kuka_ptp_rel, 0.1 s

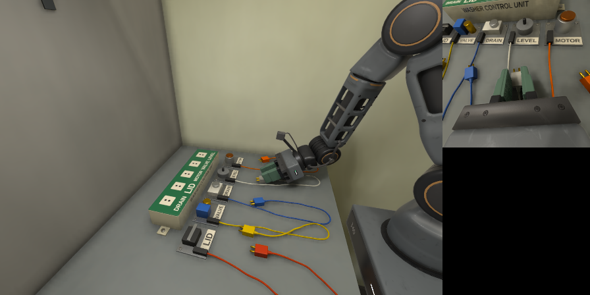R joints 40 22 143 117 54 15, 430 -135 28, 86 22 -47, 25 -97 0, 20. Torso joints 412. Base. Camera 403 412 424, 27 -83 -48, -96 -29 -4

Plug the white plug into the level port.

PTP_REL {A1 0.29, A2 -2.11, A3 -0.69, A4 -3.66, A5 -0.90, A6 3.62}
GRIP(0.0)
